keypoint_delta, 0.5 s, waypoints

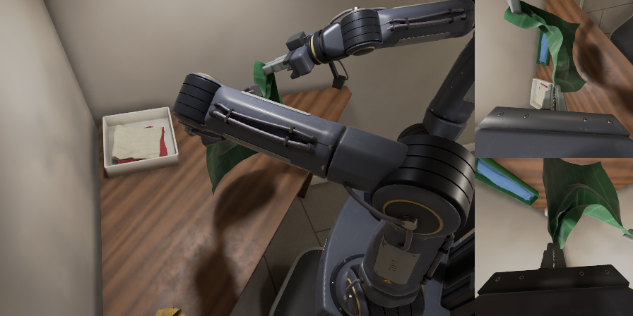R 97 494 668, -70 64 32, -43 -2 -90, 2. L -31 520 511, 5 79 61, 28 58 -77, 2. Base. Camera 889, 3 78 62, 100 -4 0

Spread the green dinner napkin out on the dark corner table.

R497515494506505504502504496 L522471498448510482460506492 B500500500
